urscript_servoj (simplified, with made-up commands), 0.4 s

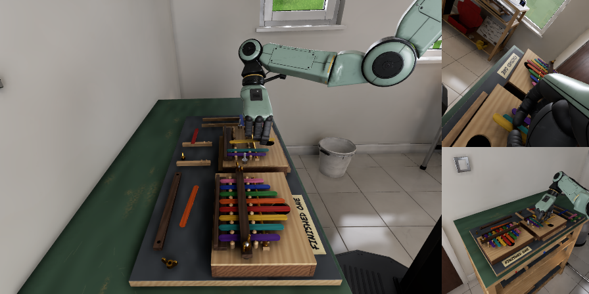R joints 13 18 78 34 -112 -111, 519 -4 84, 0 -1 -100, -29 96 -1, 1, tips 22 41 129, 25 69 131, 8 53 78, -13 51 69. Torso joints 797. Camera 431 629 434, 28 -82 -50, -95 -30 -3
servoj([0.2296, 0.3191, 1.3538, 0.5934, -1.9597, -1.9450])
rq_move(253)
set_thumb([0.022, 0.041, 0.129])
set_index([0.025, 0.069, 0.131])
set_middle([0.008, 0.053, 0.078])
set_ring([-0.013, 0.051, 0.069])
set_torso([0.797])

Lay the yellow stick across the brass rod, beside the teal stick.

servoj([0.2336, 0.3198, 1.3362, 0.5964, -1.9449, -1.9528])
rq_move(255)
set_thumb([0.023, 0.045, 0.127])
set_index([0.025, 0.065, 0.129])
set_middle([0.008, 0.053, 0.079])
